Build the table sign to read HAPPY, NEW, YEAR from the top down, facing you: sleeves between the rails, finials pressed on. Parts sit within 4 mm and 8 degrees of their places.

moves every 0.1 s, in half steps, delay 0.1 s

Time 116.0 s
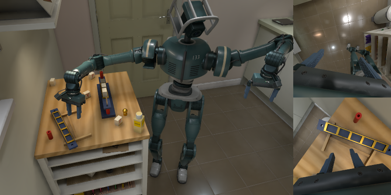C538 R412696457492598481407500537048e429660539 L642663464500600500402500519110e686617524

R460498473495526503500
R446506466489548506500
R442510463486562511500
R440510463486568513494
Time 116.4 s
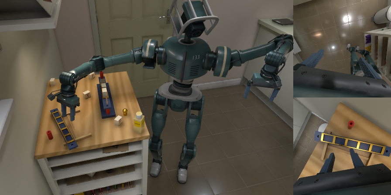C538 R402696450484596479419499558048e431661532 L642663464500600500402500519110e686617524

R435512462487572515500
R433514462487572517500
R437518462491560516500
R444522466496540511500
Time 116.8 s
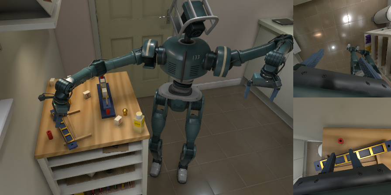C538 R390699443466592483454499589042e435661523 L642663464500600500402500519110e686617524

R465522478499520506500
R484518489
R491510496
hold
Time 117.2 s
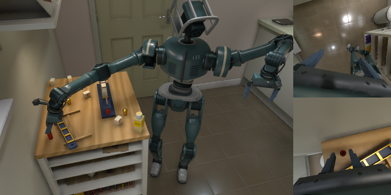C538 R382703439458590489472499596042e442660510 L642663464500600500402500519110e686617524

R500500500
hold
hold
hold
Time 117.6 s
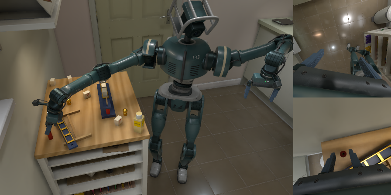C538 R382703438458590489471499596042e442660510 L642663464500600500402500519110e686617524

R498516500500500500493
R498530500
R498536500
R500532500498500500500
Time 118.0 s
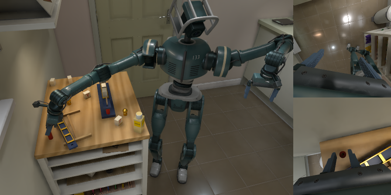C538 R381706439458590489471499596035e442661510 L642663464500600500402500519110e686617524

R500524500
R500514500
R500508500
R500502500
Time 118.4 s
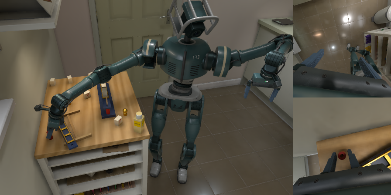C538 R381712439458590488471499596035e442664511 L642663464500600500402500519110e686617524

hold
R500500500500500500465
R500500500
hold
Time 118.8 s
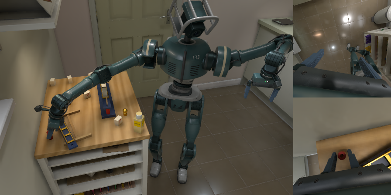C538 R381712439458590488471499596030e442664511 L642663464500600500402500519110e686617524

hold
hold
hold
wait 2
R500482500
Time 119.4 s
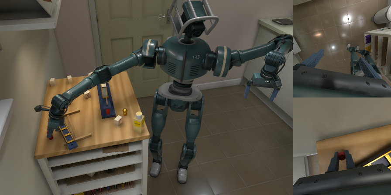C538 R381712439458590488471499596019e442664511 L642663464500600500402500519110e686617524

R503464504
R520454516
R538454529500496500500
R551456541500484500500
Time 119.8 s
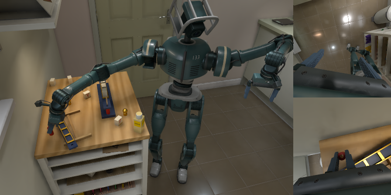C538 R385703442457589487470499595019e437663518 L642664464500600500402500519110e686617524

R562458545500472500500
R571458551502464500500
R581456557502460498500
R588454562500456498500
